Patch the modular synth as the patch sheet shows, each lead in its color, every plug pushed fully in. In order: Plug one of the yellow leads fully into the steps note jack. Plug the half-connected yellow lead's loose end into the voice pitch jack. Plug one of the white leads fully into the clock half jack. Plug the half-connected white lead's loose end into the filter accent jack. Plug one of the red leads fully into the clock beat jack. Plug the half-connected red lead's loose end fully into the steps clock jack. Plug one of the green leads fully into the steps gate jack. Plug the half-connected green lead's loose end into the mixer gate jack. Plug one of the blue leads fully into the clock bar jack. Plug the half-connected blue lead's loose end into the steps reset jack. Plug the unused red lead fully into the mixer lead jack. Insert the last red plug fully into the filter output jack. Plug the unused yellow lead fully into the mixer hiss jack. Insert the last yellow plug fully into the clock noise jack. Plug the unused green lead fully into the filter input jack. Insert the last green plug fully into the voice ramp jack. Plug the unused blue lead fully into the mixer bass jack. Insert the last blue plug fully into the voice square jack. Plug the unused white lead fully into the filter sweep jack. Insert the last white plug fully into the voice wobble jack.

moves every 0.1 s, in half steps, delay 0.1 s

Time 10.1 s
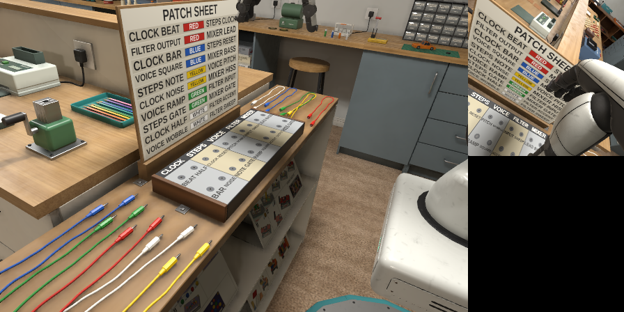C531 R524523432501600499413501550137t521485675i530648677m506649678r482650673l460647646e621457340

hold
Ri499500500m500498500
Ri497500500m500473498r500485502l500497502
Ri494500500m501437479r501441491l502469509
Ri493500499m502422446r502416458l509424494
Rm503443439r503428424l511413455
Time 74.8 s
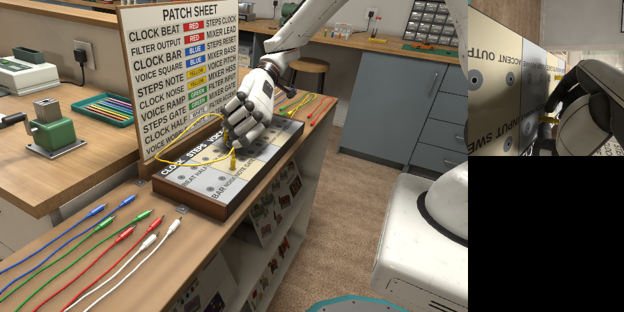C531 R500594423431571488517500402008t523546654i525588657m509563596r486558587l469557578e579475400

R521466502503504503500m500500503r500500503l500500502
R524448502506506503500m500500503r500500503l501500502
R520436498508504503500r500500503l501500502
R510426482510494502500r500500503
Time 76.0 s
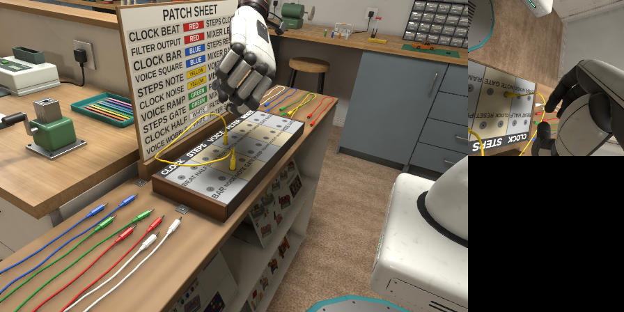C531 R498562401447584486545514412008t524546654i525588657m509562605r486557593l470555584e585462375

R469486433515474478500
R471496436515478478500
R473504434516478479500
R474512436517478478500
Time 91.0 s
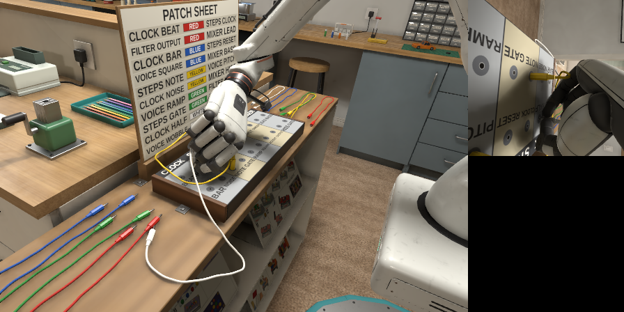C531 R484594393432571481526500404000t522553654i526578658m509564589r486561580l469559572e571473388

Rt503496500i500505498m499498512r500496512l502496507
Rt502492501i499510499m499499509r500498507l501497510
Rt501491502i498510500m500499506l501499508
Rt500494501i499507501m500500503r500500503
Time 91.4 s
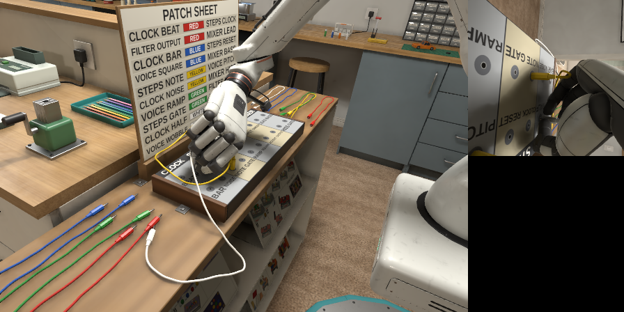C531 R484595394432571481526500404003t524549654i526584656m509562599r486558589l470555581e571473388

Rt500498500i500501500m500500503r500498504l500500502
Ri500499500m500500503r500499504
R501496499t500501500m500500503
R497488497m500500503
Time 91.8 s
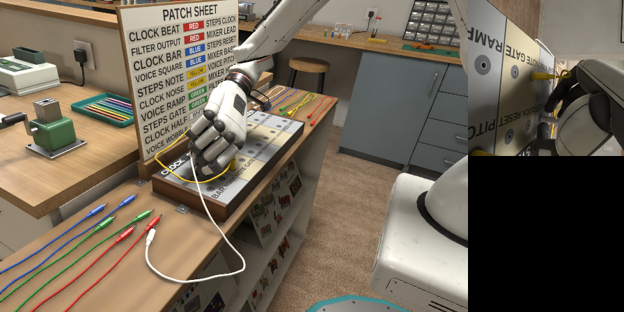C531 R484594394432571481526500404009t524545655i525588657m509562602r486557593l469555584e571473388

R494480494r500500501
R493476496m500500502
R494476497
R497484497
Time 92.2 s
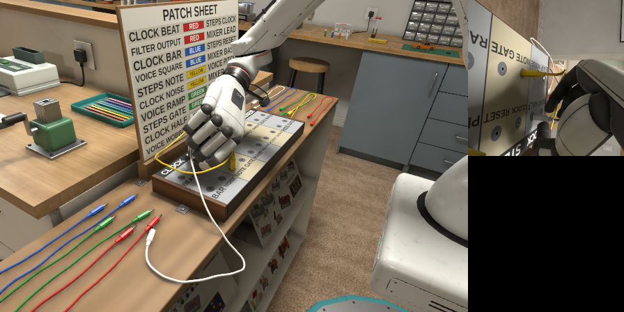C531 R482590393432571481526500404008t524546655i525588657m509562605r486557594l469555584e571471387

hold
hold
hold
Rt500505500i501495500
hold
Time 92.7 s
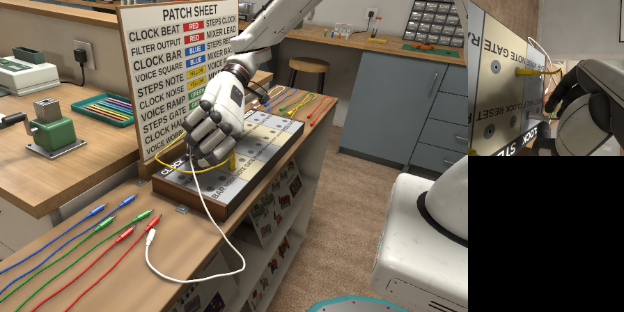C531 R482589392432571481526500404008t524546655i525588657m509562605r486557594l469555584e572471386

Ri501495500
Rt500503500i500495500
Rt500503500i500495500
Ri500495500
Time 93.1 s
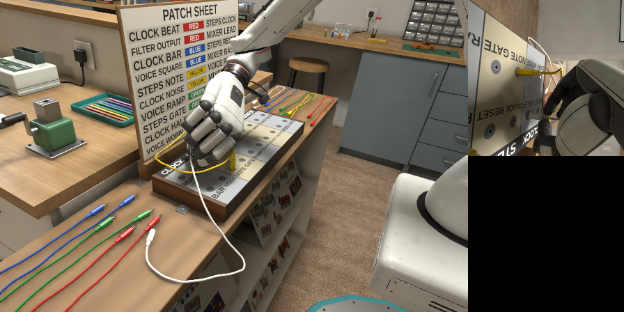C531 R482589392432571481526500404000t524551655i526581657m509562606r486557594l469555584e572471386

Rt500498500i501495500
Rt500497499i501494499
Rt501504498i501496498m500500499r500500499
Rt501512495i501492495m500500496r500501496l501501497
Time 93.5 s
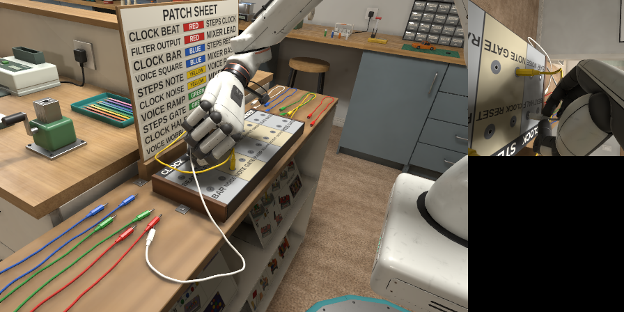C531 R482589392432571481526500404000t524550655i527577657m509562605r486557594l469555584e572471386

Rt502518493i502488492m500499495r500500496l501501496
Rt502517492i503486491m500500495r500500496
Rt502516492m500500495r500500496l501501496
Rt502516492i503485491m500500495r500500496
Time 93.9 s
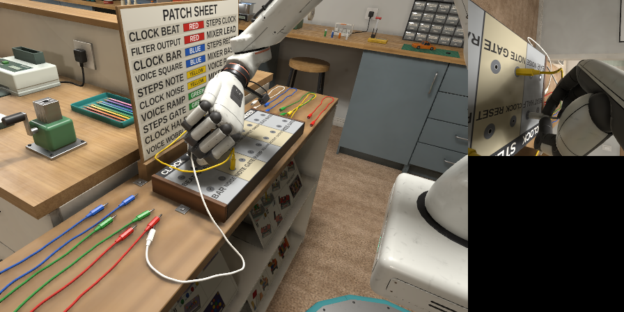C531 R482589392432571481526500404000t525554654i528576656m509562600r486557589l470556580e572471386

Rt502517491i500484490m500500496r500501496l501501497
Rm500500496r499501496l500501497
Rm500500496r499501496l500501497
Rm500500496r499501496l500501497
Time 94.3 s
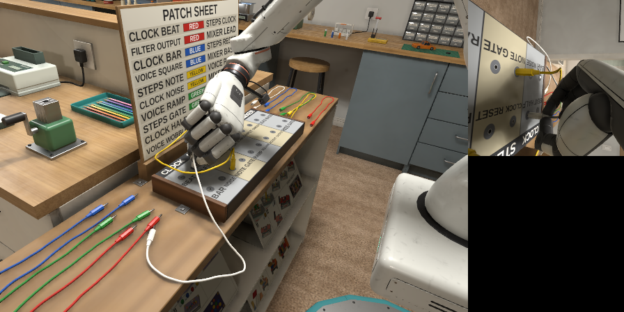C531 R482589392432571481526499404000t524555654i526576656m509562594r486558584l470558576e572471386

R501500501m500501496r500501497l500501497
R501502504
R503506506m500502498r500502498l500501498
R503510503
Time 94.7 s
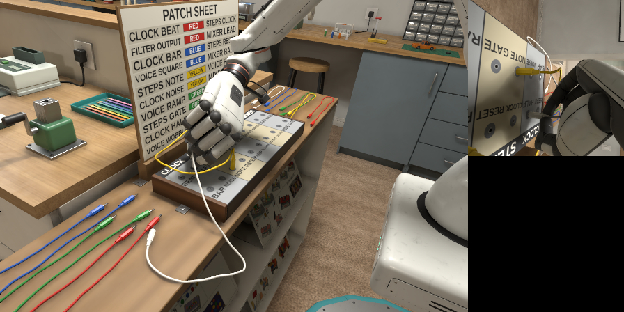C531 R482589393432571481526500404000t524555654i526576655m509563590r486559581l469559573e572471386

R501514501
R501518501
R503514503
R503514503
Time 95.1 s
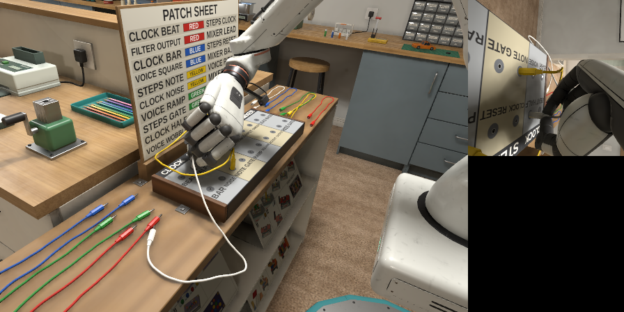C531 R482590393432571481526500404000t523555653i526577655m509564589r486560580l469559572e571472387

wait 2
R504506501t503514493i503486493m500500501l500500501
R504500501t502505497i501496497m500500503r500498503l501500504
Rt501494501i499507501m499500510r500497509l501497509
Rt500490502i497510501m499498515r500497512l501497507
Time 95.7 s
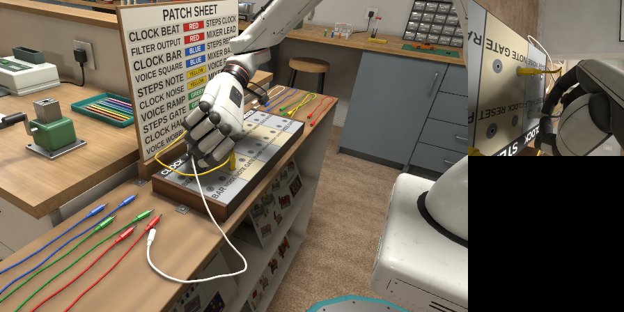C531 R481590393432571481526499403000t525555653i529577656m509564590r486560580l469559573e571471386

Rt500489502i498511502m500498511
R500498500t500494501i498507501r500500506l500500502
Ri499502500m500500502l500500502
Ri500499500l500500502
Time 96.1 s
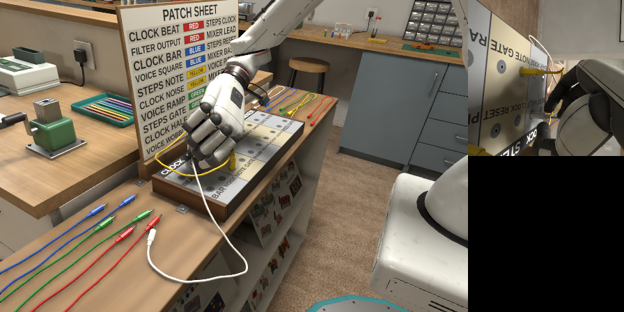C531 R482591393432571481526500404009t525545655i525589657m509562604r486557592l469556580e571472387

R504496499t500501500l501500502
R513484502501502501500l501500502
R521468505503504503500
R523452503504504504500l500499501
